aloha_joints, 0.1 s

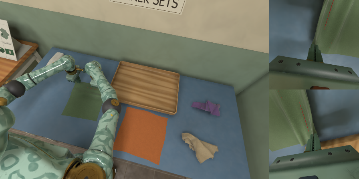R joints 78 -2 -71 48 92 -107 -10, 601 -17 55, 5 -1 -100, 100 0 5, 2. L joints 71 19 -62 68 93 -112 -12, 602 145 57, 7 -1 -100, -100 -1 -7, 2. Torso joints 287. Base. Camera 136 -342 874, 53 8 -85, 24 -97 5
[1.245, 0.329, -1.082, 1.187, 1.624, -1.955, -0.206, 0.02, 1.361, -0.032, -1.233, 0.831, 1.612, -1.860, -0.176, 0.02, 0.287, 0.000, 0.000, 0.000]

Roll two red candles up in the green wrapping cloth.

[1.236, 0.315, -1.080, 1.142, 1.632, -1.948, -0.235, 0.03, 1.353, -0.063, -1.224, 0.751, 1.617, -1.845, -0.228, 0.00, 0.287, 0.000, 0.000, 0.000]
